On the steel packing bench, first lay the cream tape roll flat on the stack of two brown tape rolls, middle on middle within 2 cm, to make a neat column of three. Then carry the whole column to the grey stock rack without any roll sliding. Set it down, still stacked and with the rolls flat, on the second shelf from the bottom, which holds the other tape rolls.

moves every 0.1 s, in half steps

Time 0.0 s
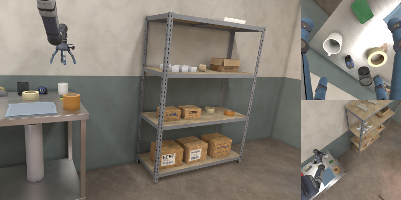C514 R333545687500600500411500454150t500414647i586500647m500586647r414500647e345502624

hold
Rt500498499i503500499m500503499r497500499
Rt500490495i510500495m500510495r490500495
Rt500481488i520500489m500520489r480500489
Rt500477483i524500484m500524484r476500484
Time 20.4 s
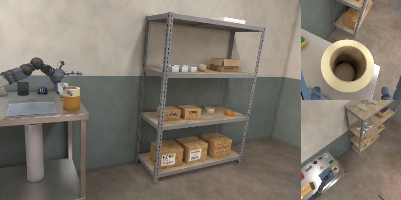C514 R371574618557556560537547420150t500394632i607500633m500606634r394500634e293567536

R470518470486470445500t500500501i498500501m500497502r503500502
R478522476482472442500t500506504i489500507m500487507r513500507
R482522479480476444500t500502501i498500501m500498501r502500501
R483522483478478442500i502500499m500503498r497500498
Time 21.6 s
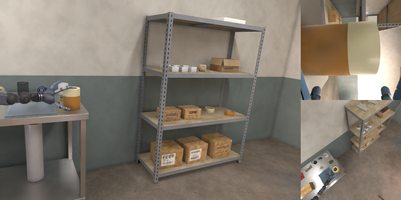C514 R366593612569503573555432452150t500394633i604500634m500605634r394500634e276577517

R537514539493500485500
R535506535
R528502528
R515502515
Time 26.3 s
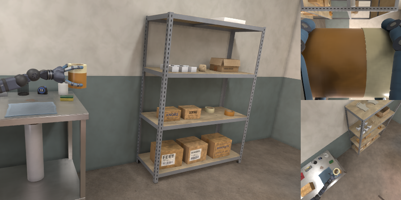C514 R387555602578501563545429445146t500416646i579495647m494578648r418503647e288573523

Rt497528505m530465501
Rt497528505i461528501
Rt497528505
R502498502t496528505i461529501
Rt496528505
Rt496529505
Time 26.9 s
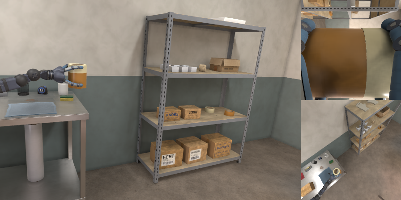C514 R387555602578501563545429445146t500416646i579495647m494578648r418503647e288573523

Rt496529505
Rt496529505m530464501
Rt496529505r540472502
Rt496529505 B500499500
Rt496529505i462529501 B501497500
Rt496529505 B502494500
Rt496529505 B504490500
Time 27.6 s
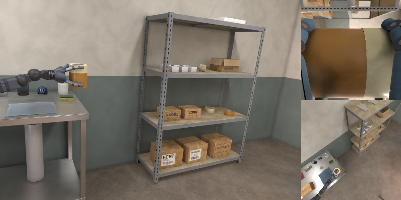C514 R388555603578501563545429445146t500416646i579495647m494578648r418503647e289573524

Rt496529505 B505487500
Rt496529505 B506484500
Rt496530505 B507481500
Rt495530505i463529501r541472501 B508477499
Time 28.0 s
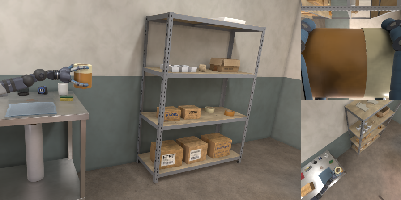C514 R395555607578501563545429445146t500416646i579495647m494578648r418503647e296573527

Rt495530505 B509474499
Rt495530505 B510471500
R502498502t495530505 B511469500
Rt495530505m530465501 B512466500
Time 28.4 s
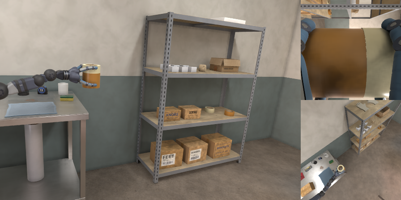C514 R408555612578501562545429445146t500417646i579495647m494578648r419503647e307573532

Rt495530505 B513463499
Rt495530505 B514460499
Rt495530505 B515457500
Rt495530505 B516454500
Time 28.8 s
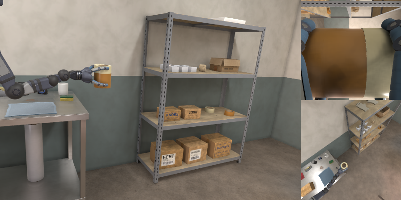C514 R423555619578501562545429445146t500417646i579495647m494578648r419503647e324573540

Rt495530505 B517452499
Rt495530505 B518450499
Rt495530505 B518447500
Rt495530505 B519445500
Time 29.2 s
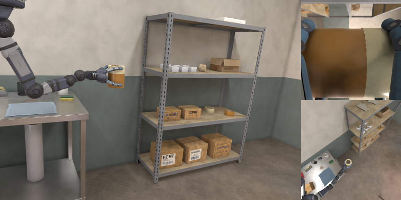C514 R447555630578501562545429445146t500417646i579495647m494578648r419503647e345573550

Rt495530505 B520443499
Rt495530505 B521441499
Rt495530505 B521439499
Rt495530505 B522438499
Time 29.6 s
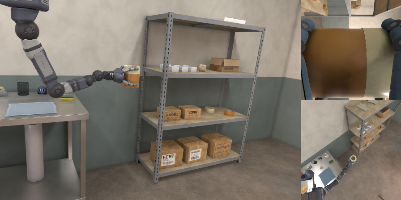C514 R473555641578501562545429445146t500417646i579495647m494578648r419503647e370573561

Rt495530505 B523436499
Rt495530505 B523435499
Rt495530505 B523433499
Rt495530505 B524432499
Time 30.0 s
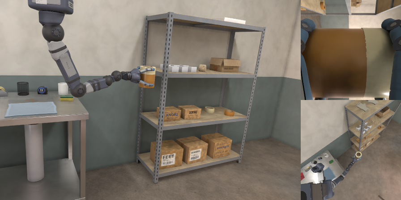C514 R501555654579501562544429445146t500417646i579495647m494578648r419503647e397573574

Rt495530505 B524431500
Rt495530505 B524430500
Rt495530505 B525430499
Rt495530505 B525429499
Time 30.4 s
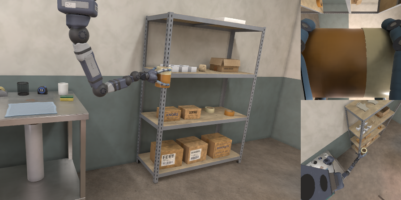C514 R530555667579501562544429445146t500417646i579495647m494578648r419503647e427573587

Rt495530505 B525428499
Rt495530505 B525428499
Rt495530505 B526428499
Rt495530505 B526428499
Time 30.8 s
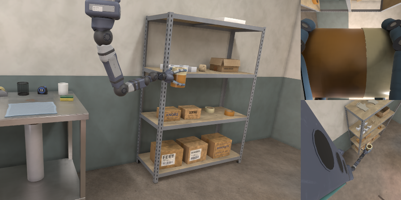C514 R557555679579501561544429445146t500417646i579495647m494578648r419503647e457573601

Rt495530505 B525428499
Rt495530505 B525429499
Rt495530505 B525429499
Rt495530505 B525429499
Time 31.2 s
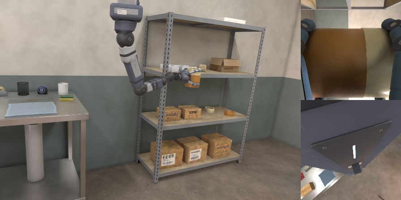C514 R591555694579501561544429445146t500417646i579495647m494578648r419503647e487573615

Rt495530505 B524430499
Rt495530505 B524431500
Rt495530505 B524433500
Rt495530505 B524434499
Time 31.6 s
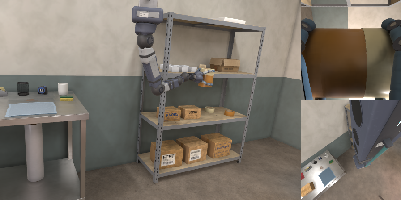C514 R621555707579501561544429444146t500417646i579495647m494578648r419503647e517573628

Rt495530505 B523435499
Rt495530505 B522436499
Rt495530505 B522437499
Rt495530505 B521439499
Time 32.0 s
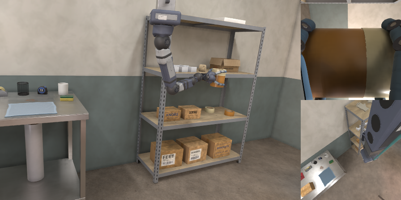C514 R648555719579501561544429444146t500417646i579495647m494578648r419503647e544573640

Rt495530505 B520442499
Rt495530505 B520444500
Rt495530505 B520445500
Rt495530505 B519447499
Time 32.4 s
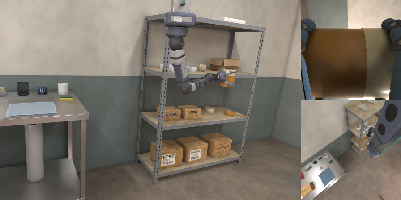C514 R672555729579501561544429444146t500417646i579495647m494578648r419503647e568573651

Rt495530505 B517450499
Rt495530505 B516453499
Rt495530505 B516455500
Rt495530505 B515457500
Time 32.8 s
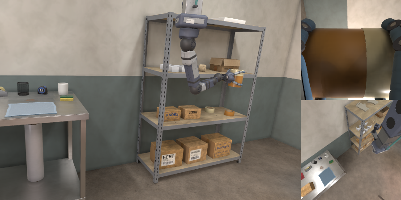C514 R692555738580501561544429444146t500417646i579495647m494578648r419503647e589573660

Rt495530505 B514460500
Rt495530505 B513463499
Rt495530505 B512466499
Rt495530505 B511469500
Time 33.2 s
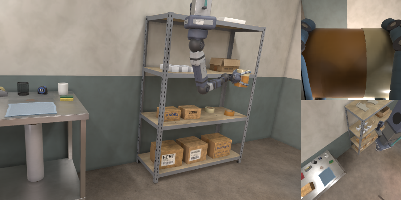C514 R707555744580501560543429444146t500417646i579495647m494578648r419503647e605573667

Rt495530505 B510472500
Rt495530505 B509475500
Rt495530505 B508478499
Rt495530505 B505485499
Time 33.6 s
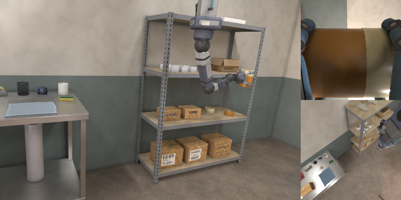C514 R718555749580501560543429444146t500417646i579495647m494578648r419503647e616573672

Rt495530505
Rt495530505 B499500500
Rt495530505
Rt495530505
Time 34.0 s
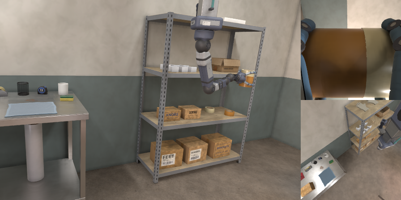C514 R718555748580501560543429444146t500417646i579495647m494578648r419503647e617573672

Rt495530505
Rt495530505
Rt495530505
Rt495530505
Rt495530505
Rt495530505
Rt495530505
Rt495530505
Rt495530505
Rt495530505
Rt495530505
R500500500t495530505
R500506500t495530505e500508500
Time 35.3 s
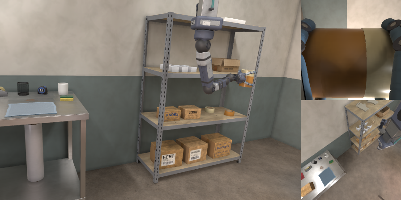C514 R718555749580501560543429444146t500417646i579495647m494578648r419503647e617573672

R500514500t495530505e500516500
R502520500t495530505e502522500
R502524500t495530505e502528500
R502530500t495530505e502534500
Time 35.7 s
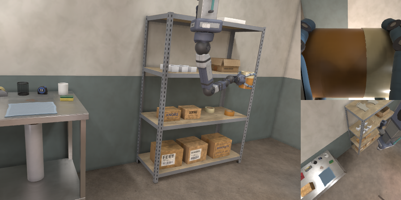C514 R718560748580501560543429444146t500417646i579495647m494578648r419503647e617578672

R500536502t495530505e500538500
R500542502t495530505e500540500
R500548500t495530505e498542498
R500546500t495530505e498542498
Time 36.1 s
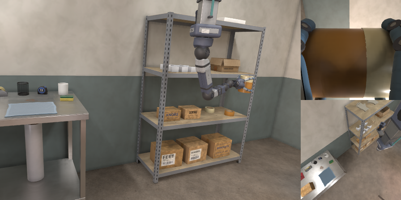C514 R718569749580501560543429444146t500417646i579495647m494578648r419503647e617586672

R500542500t495530505e500540500
R502538502t495530505e500540500
R502538500t495530505e502540500
R500536500t495530505e500540500
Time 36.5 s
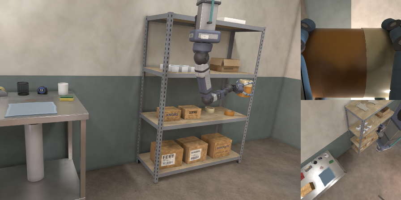C514 R718579749580501560543429444146t500417646i579495647m494578648r419503647e617595672

R500538500t495530505e500540500
R500538500t495530505e500540500
R502538500t495530505e500540500
R502536500t495530505e502540500
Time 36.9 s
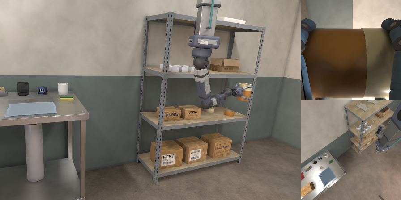C514 R718586748580501560543429444146t500417646i579495647m494578648r419503647e617604672

R500536502t495530505e502540500
R500538502t495530505e500540500
R500540500t495530505e500540500
R502538500t495530505e500540500
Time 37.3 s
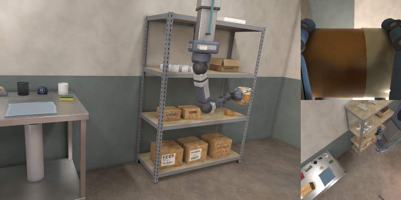C514 R718597749580501560543429444146t500417646i579495647m494578648r419503647e617613672

R502536500t495530505e502540500
R502536500t495530505e500540500
R500538500t495530505e500540500
R500538500t495530505e500540500
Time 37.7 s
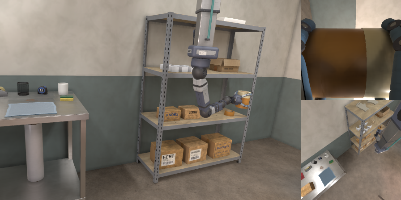C514 R718605748580501560543429444146t500417646i579495647m494578648r419503647e617622672

R500536502t495530505e500540500
R500536502t495530505e500540500
R502540500t495530505e500540500
R502540500t495530505e500540500
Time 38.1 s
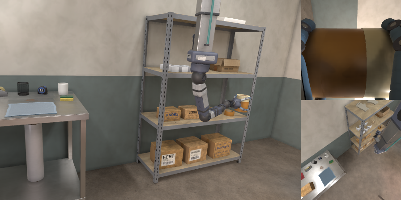C514 R718614749580501560543429444146t500417646i579495647m494578648r419503647e617630672

R500538500t495530505e500540500
R500534502t495530505e500540500
R500538500t495530505e500540500
R502538500t495530505e500540500
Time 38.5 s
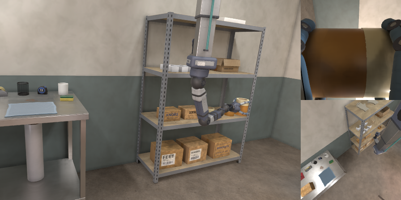C514 R718623749580501560543429444146t500417646i579495647m494578648r419503647e617639672

R502538500t495530505e500540500
R502538500t495530505e500540500
R500538500t495530505e500540500
R500538500t495530505e500540500
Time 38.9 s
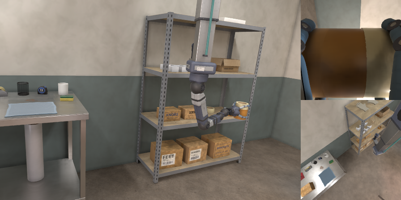C514 R718632748580501560543429444146t500417646i579495647m494578648r419503647e617648672

R500536502t495530505e500540502
R502536502t495530505e502540502
R502540502t495530505e500540500
R502538500t495530505e500540500
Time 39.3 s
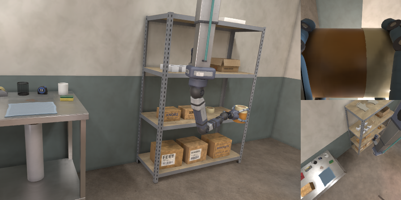C514 R718640749580501560543429444146t500417646i579495647m494578648r419503647e617657672

R500538500t495530505e500540500
R500536500t495530505e500540500
R500538500t495530505e500540500
R500532500t495530505e502540500
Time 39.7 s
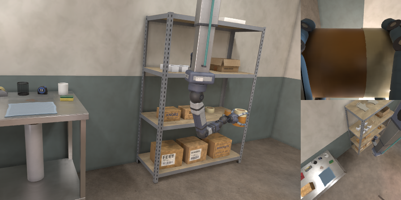C514 R718648749580501560543429444146t500417646i579495647m494578648r419503647e617666672

R502526500t495530505e504540502
R502518502t495530505e504530502
R502512502t495530505e500516500
R500506500t495530505e500506500
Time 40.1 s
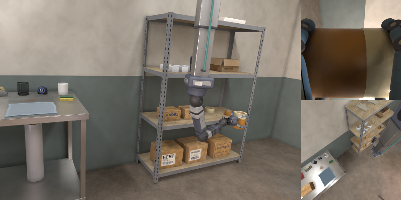C514 R718654749580501560543429444146t500417646i579495647m494578648r419503647e617672672

Rt495530505
Rt495530505
R502498502t495530505
Rt495530505
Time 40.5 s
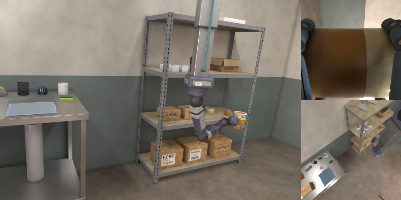C514 R718654749580501560543429444146t500417646i579495647m494578648r419503647e617672672

Rt495530505
R494498506500498500500t495530505
R476500520500490500500t495530505
R459500535500484500500t495530505
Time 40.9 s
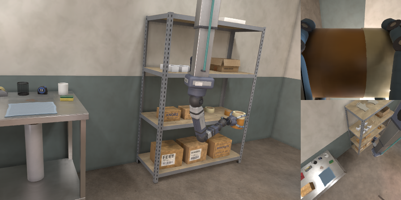C514 R716654750578501563545429445146t500417646i579495647m494578648r419503647e617673672

R446500546500480500500t495530505
R440500554500476500500t495530505
R438498555500476498500t495530505
R440498556500476498500t495530505
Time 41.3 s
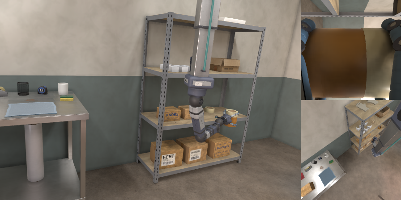C514 R701654763565501576554429455146t500417646i579495647m494578648r419503647e614673672

R438500555500476500500t495530505
R438500555500474500500t495530505
R440500556502474500500t495530505
R441500558502476500500t495530505
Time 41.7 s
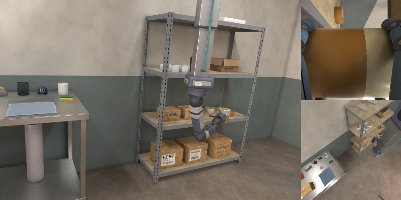C514 R689655774552501586561429464146t500417646i579495647m494578648r419503647e614673673

R441498560500478500500t495530505
R445498564500478498500t495530505
R451500566500480498500t495530505
R458500571500482500500t495530505
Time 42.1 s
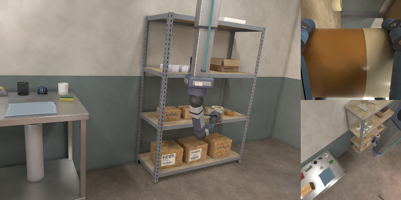C514 R676655787537500593565429474146t500417646i579495647m494578648r419503647e615671678

R466502578500486500500t495530505
R476500582500490500500t495530505
R486502583500492500500t495530505
R494502584t495530505i464528501
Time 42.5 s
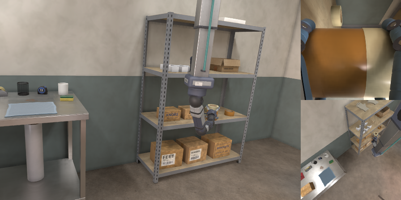C514 R670656807529500596568429480146t500417646i579495647m494578648r419503647e618666689

R500502582t495530505
R502502578t495530505
R503502570t495530505
R504508556t495530505
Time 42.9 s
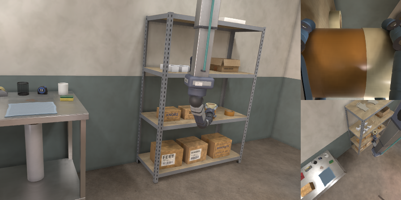C514 R669657824528500596568429480146t500417646i579495647m494578648r419503647e621655703

R503520540t495530505
R502528522t495530505
R501526510t495530505
R502518502t495530505
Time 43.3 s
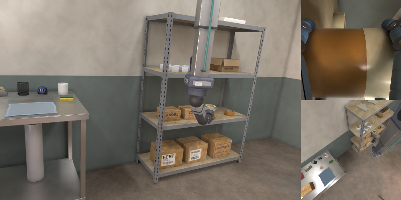C514 R670662828529500596568429480146t500417646i579495647m494579647r419503647e623648709

Rt495530505
Rt495530505
Rt495530505
Rt495530505
Rt498516504i478515504m516479504r524486504
R500498498t500501501i498501501m501498501r502499501
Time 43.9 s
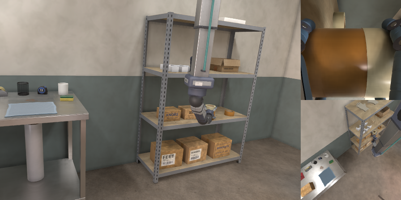C514 R670662828529500596568429480147t500416646i579495647m494579647r419504647e623648709

R500494498t500499500i500500501m500500501r499500500
R500492500i500501500m500500501
R500492502t500500501i500502500m501500500r501499501
R500490502t500500501i500502501m502500501r501499502
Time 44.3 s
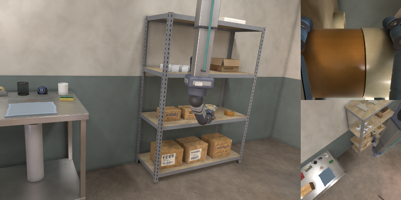C514 R670662828529500596568429480150t500413645i581494647m492582647r415505646e623649709

Rt500497500i504502500m502503500r498499501
R502494502t500495497i509504497m504509497r494497498
R502494502t500490494i514505493m505514493r490495494
R500494500t500489492i517506490m506518489r487495491
